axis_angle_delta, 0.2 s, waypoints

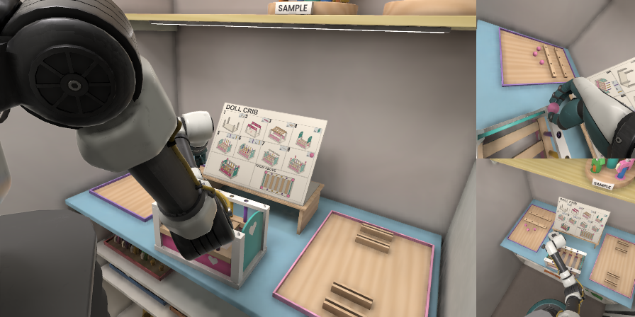R 523 -375 177, 0 0 -100, 100 -9 0, 17, tips 13 30 124, 23 61 125, 6 63 125, -10 40 61, -21 40 56. Base. Camera -291 -217 601, 85 -33 -40, -35 -94 3

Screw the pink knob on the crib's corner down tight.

position: 0.2 -0.1 0.0; rotation: -0.02 -0.02 -1.00 9.6; gripper: 0.2; thumb: 0.5 3.0 -1.2; index: -0.2 -1.4 -0.5; middle: -0.1 -1.2 -0.5; ring: 0.0 0.0 -0.1; little: 0.0 0.0 -0.2
base: 0.0 0.0 0.0
